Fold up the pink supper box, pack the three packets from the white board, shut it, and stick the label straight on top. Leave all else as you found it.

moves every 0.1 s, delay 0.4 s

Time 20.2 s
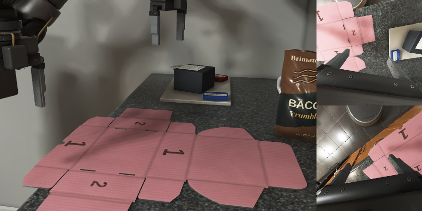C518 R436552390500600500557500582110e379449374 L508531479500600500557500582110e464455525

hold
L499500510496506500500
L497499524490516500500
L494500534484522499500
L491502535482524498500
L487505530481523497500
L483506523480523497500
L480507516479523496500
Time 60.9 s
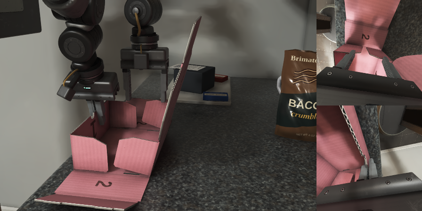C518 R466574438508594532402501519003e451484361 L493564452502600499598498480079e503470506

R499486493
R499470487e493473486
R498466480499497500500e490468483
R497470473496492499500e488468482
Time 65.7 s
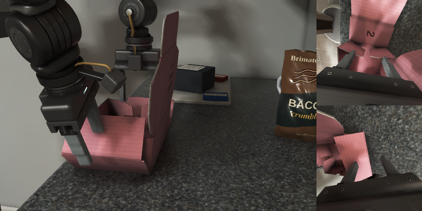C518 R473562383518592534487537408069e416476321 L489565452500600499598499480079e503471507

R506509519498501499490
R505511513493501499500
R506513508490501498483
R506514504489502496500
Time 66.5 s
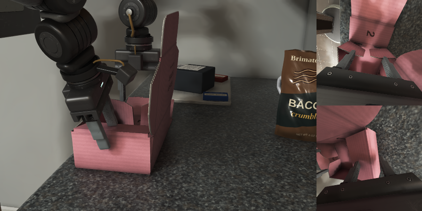C518 R477567400523593529488532406057e430480332 L489565452500600499598499480079e503471506

R507517489488503495490 L501509501501500501492
R509514488489503496469
R506510489491503497500 L501509499501500500495
R505510490491504498500
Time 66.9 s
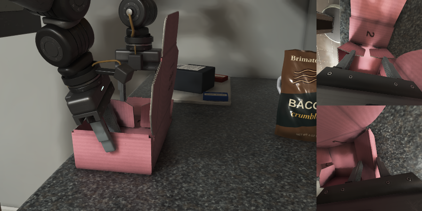C518 R479571401532593516488521403040e435479337 L489565452500600499598499480078e503471506

R505511492492504499500 L501509500500500501500
R505513492494503499500
R505514491496502500500
R504514492
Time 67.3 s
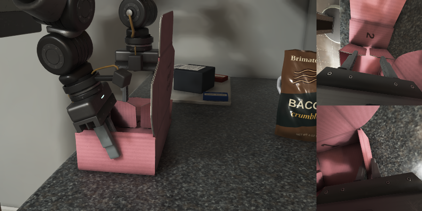C518 R481575397538593502485508401012e440481343 L489565453500600500598500480065e503471506

R503515492 L501510499
R503519492
R503522492
R503524493 L501510499
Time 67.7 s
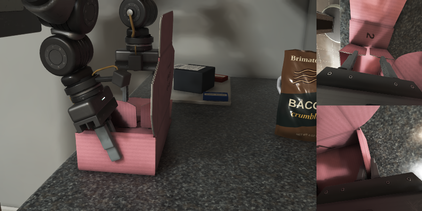C518 R482576396539592494483501402010e444481348 L489565453500600499598500480065e503472507

R504526493
R504525493
R504522493499501500518
R504517493
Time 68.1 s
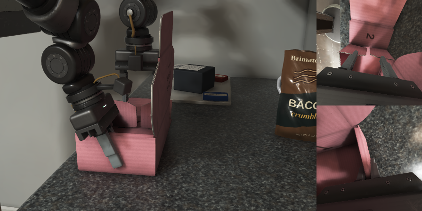C518 R482580396539592494483501402010e444484348 L489565453500600499598500480064e503472507

R504511493
R504505494
R504499495
R503494496500500496500
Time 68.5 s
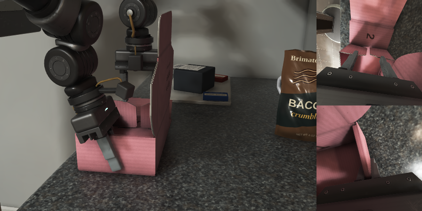C518 R482581396536593494483501402010e444485348 L489565453500600499598500480064e503472507

R502491497e498490497
R501493499
hold
hold
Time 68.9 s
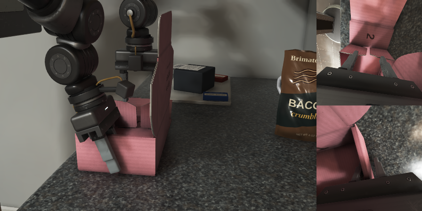C518 R482580395536593492481499402029e444484349 L489566453500600499598500480063e503472507

R502501500
hold
hold
L500499500
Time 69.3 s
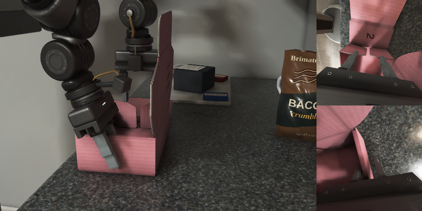C518 R482578394538592493481500402029e444482348 L489566453500600499598500480064e503472507

L499490502501502500460
L499484508500509499460
L497483515500518499460
L497487526501531497460
L499492534501541496460
L501496538502546497463e500488531
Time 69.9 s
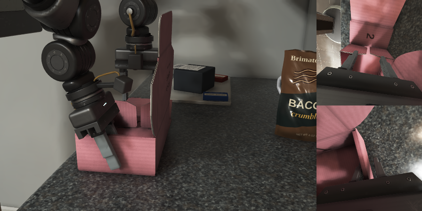C518 R482578394538592493481500402029e444482348 L489564453500600500598500479065e503470507

L503498538503548498500
L505501538506549499500
L506504537508548500500
L508506538509549501500
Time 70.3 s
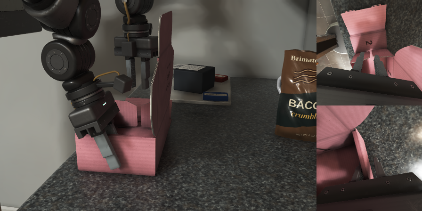C518 R482578394538592493481500402029e444482348 L488558463504600500581497441025e504464515

L509507535509545501500e499499520
L506505522506528500500e499498510
L502502508502512500500
hold
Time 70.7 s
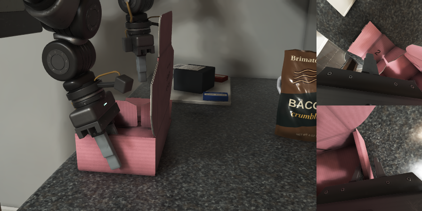C518 R482578394538592493481500402029e444482348 L490558479506600503525502403000e503462527

hold
L500500500
R503500501500499500500 L500510507499498500500
R509501503500496500500 L499527520497497499500
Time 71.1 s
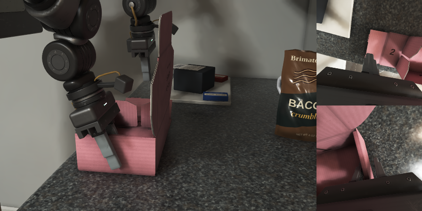C518 R482578395538592493481500402029e444482348 L493560489508599508481510402000e503462533

R510501504500496500480 L499538526495496499500
R507501503500497500500 L500539523494497499500
R503501502 L500536515494498500500
L499532506495499500500e497526518
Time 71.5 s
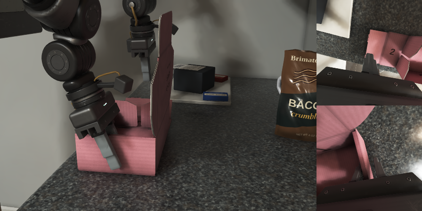C518 R482578394538592493482500402029e444482348 L493561489508599508482509402000e503463534

R499501499 L498520494495500500500e499517508
L497503481493501499500e500504500
R500501499500500500497 L496490471492501499500e503497493
L496482465491501500500
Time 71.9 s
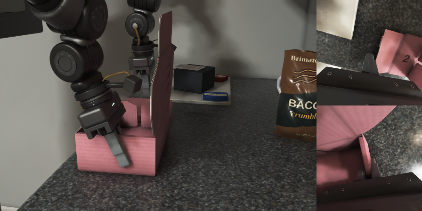C518 R486579396539592495486500401010e444482348 L493577498509600501486502401000e502477547

L495482462489501501500
L495488461487502501500
L497490471487502501517
L499484481489501501500
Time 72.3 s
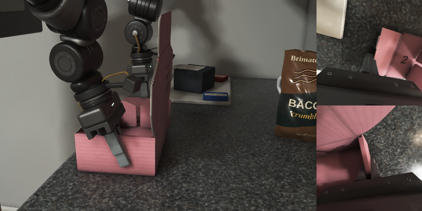C518 R486579395539592494486500401010e444482348 L492580493509599492486494401000e502480548

L499480486491501500536
L498479485493501500500
L498480479494501501538
L498483474495501501500
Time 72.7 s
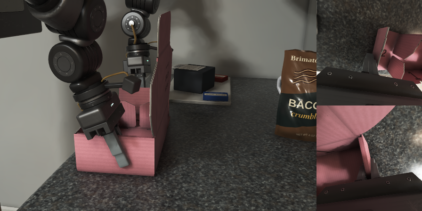C518 R485579395539592495486500401009e444482348 L490574478508597475484477404000e502480549

L497487470495501501524e505492481
L497492467496500500500
L496498467496500500506
L496502470496500500500
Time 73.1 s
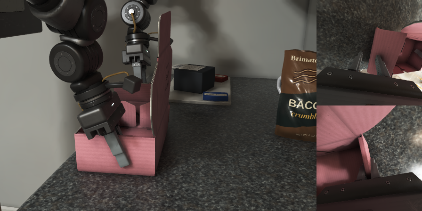C518 R486579395539592494486500401009e444482348 L489566472507593465483467407044e501478551

L497506475497500499500
L498507478499500498500
L499509482504500497490
L501511487508499495500
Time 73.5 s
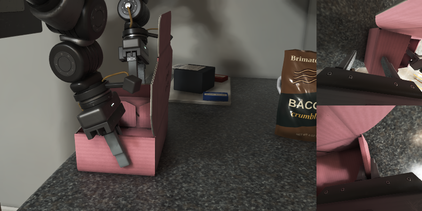C518 R486579395539592495486500401009e444482348 L488562459506591459483461410073e503476541

L502513493510498494483
L504514497508498493500
L506514501507498492491
L507514503507498491500
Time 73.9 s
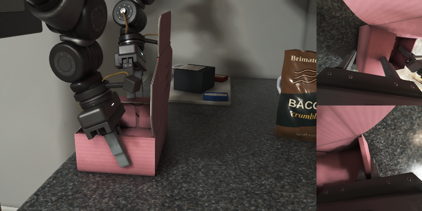C518 R486579395539592494486500401009e444482348 L487565450508591459482461410073e505479530

L508513502508497490490
L508512503508497490489
L508511501507497492490e494499467
L508510503507497493490
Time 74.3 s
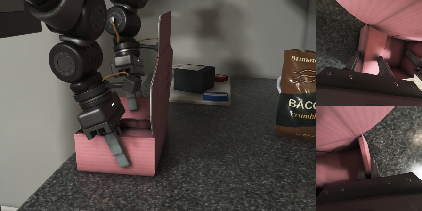C518 R485579395539592494486500401009e444482348 L488569448518594470481474405049e505478516

L507509504507497494490
L507510505507497496490
L507510504505497497490
L505510504504498498490
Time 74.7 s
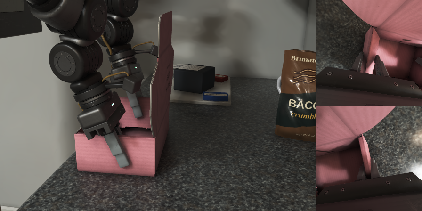C518 R486579395539592494485500401009e444482349 L491574450531593482482487402031e503477502

R501503502 L505510502502499499492
R501504501 L504511501
R501508501 L504515500
R502514501 L505521500
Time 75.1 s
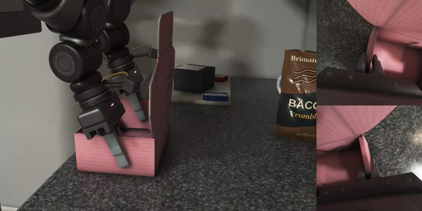C518 R485579395539592494485500401009e444482349 L492576451538592493485498401016e500477493

R503520501 L505524499
R503527501 L505525499
R504529501501498501506 L506526499
R504525501
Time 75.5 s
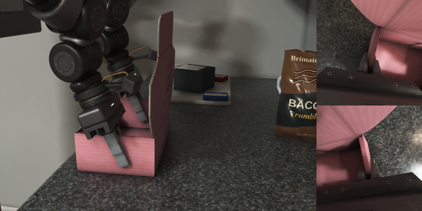C518 R485579395539592494485500401009e444483349 L493578452539592494485500401010e500479492

R506503498501500500518 L506503498500500500503
R507501498500500498500
R508501497
hold
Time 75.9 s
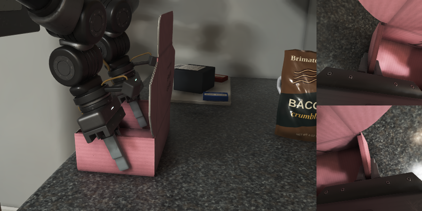C518 R485581395538592493484499401010e444485349 L492581452537593495486500401010e500482493

hold
L501504501500500498497
L502504500500500498515
R498503500500499498500 L501504501500500497500
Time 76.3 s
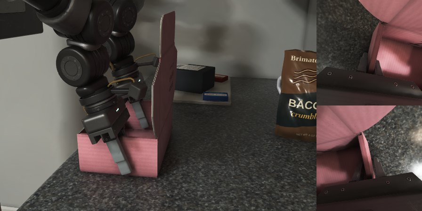C518 R487581395536593494484500401028e445484349 L494581451535594495486500401013e501481494

R495503501500498497500 L500503502500500495500
R494500501499498496500 L499500503500500495500
R495495500499499497500 L499496503
R498494499 L500495503
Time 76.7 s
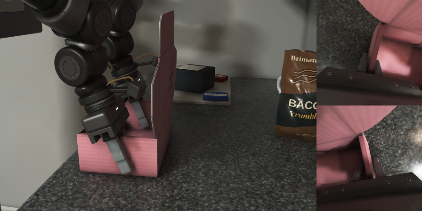C518 R487581395537593494484500401028e444484349 L494581452536593495486500401013e500481494

hold
hold
hold
R500500500
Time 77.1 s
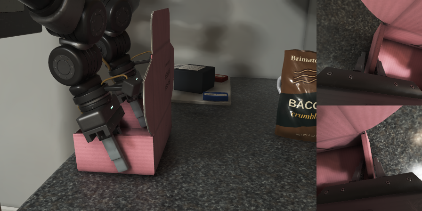C518 R485579395539592494486500401028e444483348 L493580452539592495486500401028e500480492

L500500500
hold
hold
hold
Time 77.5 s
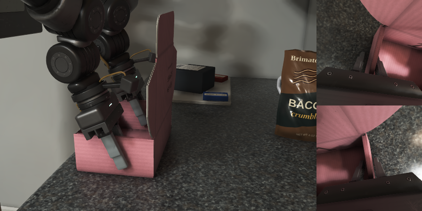C518 R485579395540591494486500401028e444483348 L494579452540591495486500401028e500480491

hold
R499500500 L499500500
R499499501 L498500500
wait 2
R499501500500500500480 L500501500500500500480
R499501498500501500500 L502501498500501500500
R499502497500503500500 L505502496500502500500
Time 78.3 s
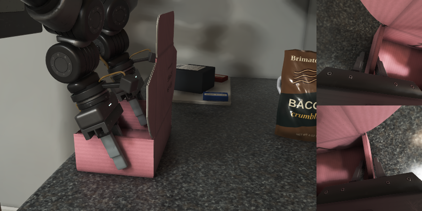C518 R485578395540591494486500401028e444483348 L493579452540591495486500401028e500480491

R507502496500503500500 L512502496500502500500
R518502497 L520502496500502500500
R533501496 L533502496500500500500
R541501496500499500517e506499509 L540501496500499500516
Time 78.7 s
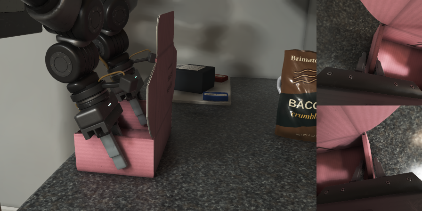C518 R485579395540591494486500401026e444483348 L493579452540591494485500401011e500480491

R536500497 L534500497
R523498498 L522498498
R508492499 L507492499500499499500
R497484499 L497485501e499486498
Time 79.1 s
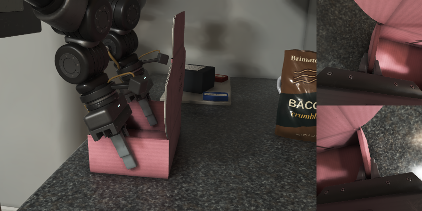C518 R491579393540591493483500401010e444484349 L501579450540591493483500401010e501480496

R487472501 L488472502
R482461501500500500504 L483461504500500500500
R480456497500500504500 L482455510500500503500e497461508
R481455491501500508500 L484454519501500506500e495450517
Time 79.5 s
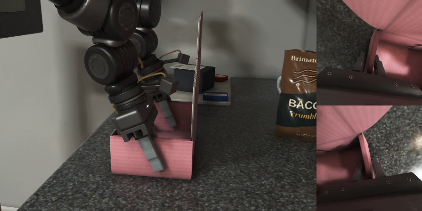C518 R502578392540591493484500401027e446483352 L512578449540591494484500401025e502479500

R482457479502500516500 L490456534502500510500e496450538
R483459469503500522500 L495460547503501513540
R486464467503500524500e488467496 L504466557503502512540
R489470471503500521500e494468506 L512472563502503508540
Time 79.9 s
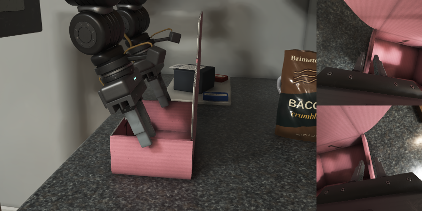C518 R496563392539592494484500401031e443472348 L505564451539592494484500401025e501467500

R494482484502500513500e498479507 L519480566502505503540
R498493495e500492504 L522484567501507498529
L523485566501507495500
L524485565502507494500
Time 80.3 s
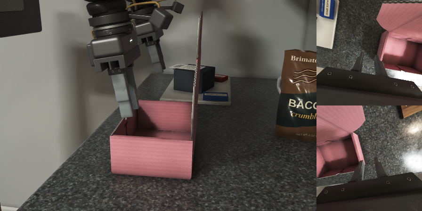C518 R488547381514599498485500401031e437458344 L503547469526597496483501402036e500450522

L525486565502507495500
R500500499 L525486565501507495500e464513565
L525486566501508494500e461516559
L522487562502507494500e463518550
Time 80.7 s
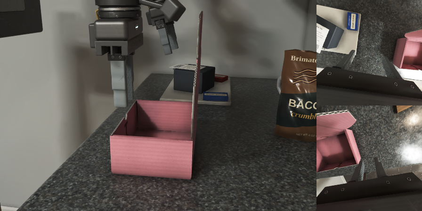C518 R487542377502600500485500401031e437452346 L512539497526596495474502403080e494448555

L514492540
L505497513501502499500
hold
hold
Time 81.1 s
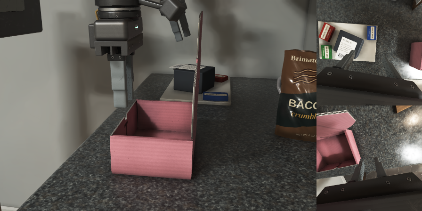C518 R487542377502600499485500401031e437452346 L523533524533594494464506407080e479454583

hold
hold
L499499502
R499499502 L500499502
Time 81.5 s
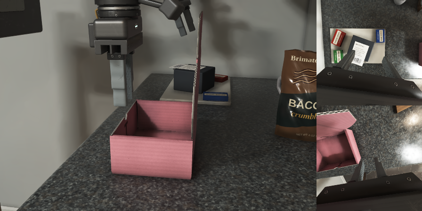C518 R487542377502600499485500401031e437452346 L527531534535593493460508409080e473457590

hold
hold
hold
hold
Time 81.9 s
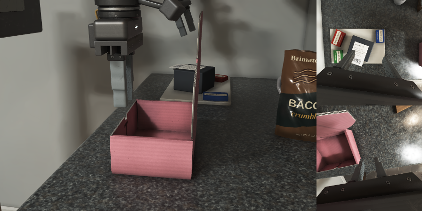C518 R487542377502600499485500401031e437452346 L527531534535593493460508409080e473457590

hold
L514513521501502505492
L529527542503505510500
L537535554503507512500
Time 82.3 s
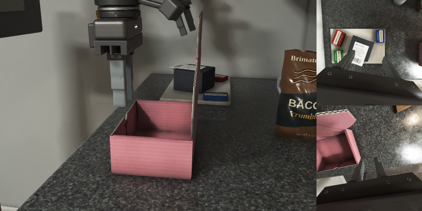C518 R487542377502600499485500401031e437452346 L527531534535593493460508409080e473457590

L538535554503507512500
L536533553504507511500
L533530549504506510500
L527525540503505509500
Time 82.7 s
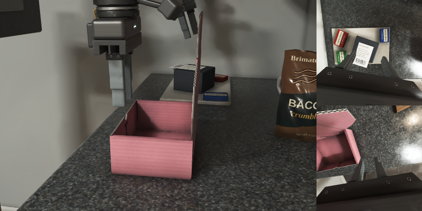C518 R486542377502600499485500401031e437452346 L532536542528596494457507410072e474460591

L522519532503504507500
L519517528503504506500
L517516526502503505500
L512510516501502503500
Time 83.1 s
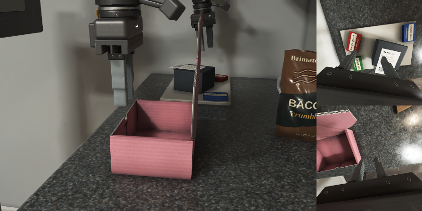C518 R487542377502600499485500401031e437452346 L548550564511599496447503415072e483464582

hold
L501499501
hold
hold
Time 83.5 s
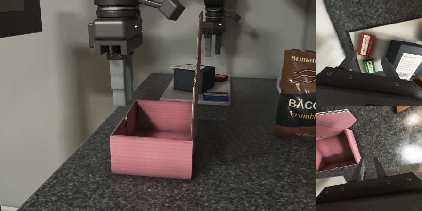C518 R487542377502600499485500401031e437452346 L556558577501600499443500418072e495472565

L500520499e502517497
L501540499e504532493
L500546500
L500539500
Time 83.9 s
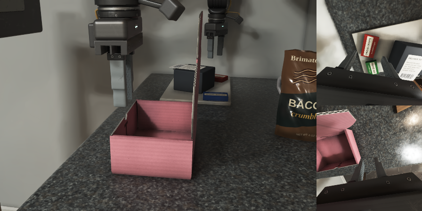C518 R487542377502600499485500401031e437452346 L557558578500600499442500418072e497475561

L500529501
L500521500
L500510500
L500503499
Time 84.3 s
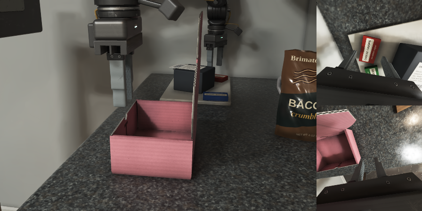C518 R487542377502600499485500401031e437452346 L558571578500600500442499418072e498485558

hold
L500500500500500500497
hold
hold
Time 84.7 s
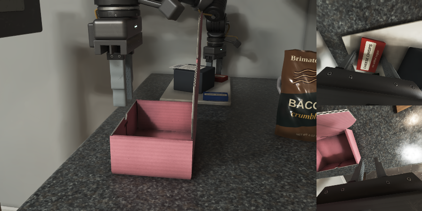C518 R487542377502600499485500401031e437452346 L557580578500600500442500418072e499492556

hold
L500500500500500500497
hold
L499500500500500500497
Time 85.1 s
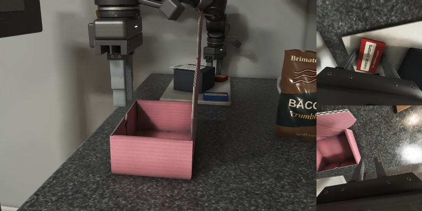C518 R487542377502600499485500401031e437452346 L558581578500600500442500418069e499493556

hold
L500500500500500500497
hold
L500500500500500500497
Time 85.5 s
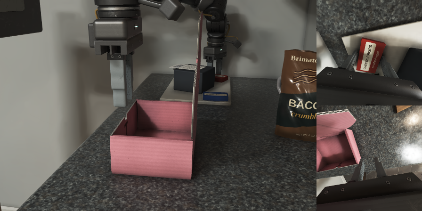C518 R487542377502600499485500401031e437452346 L558581578500600499442500418066e499493556

hold
L500499500500500500497
hold
hold
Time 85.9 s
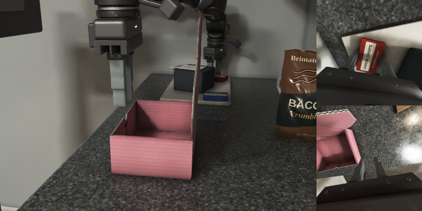C518 R487542377502600499485500401031e437452346 L558581578500600499442500418060e499493556

hold
hold
hold
L500500499
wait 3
L499475499
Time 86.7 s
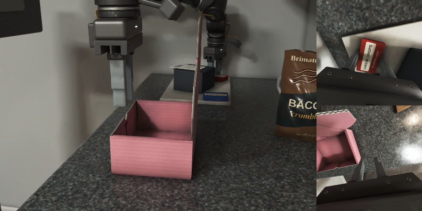C518 R487542377502600499485500401031e437452346 L558581578500600499442500418056e499493556

L499450499
L498438497500499500500
L494445493500497500500
L488459480500492500500
L481474465500486501500
